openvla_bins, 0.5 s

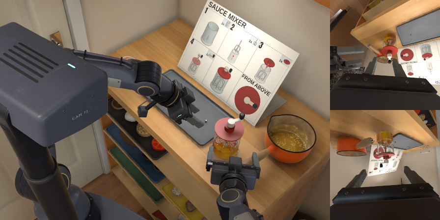R 190 125 1046, 15 -45 88, -99 -13 10, 110. L 92 19 1068, 61 43 67, -16 -75 64, 45. Base. Camera 1065, 0 -65 -76

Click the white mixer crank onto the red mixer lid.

128 128 125 128 128 128 255 102 133 113 128 128 128 104 128 128 128
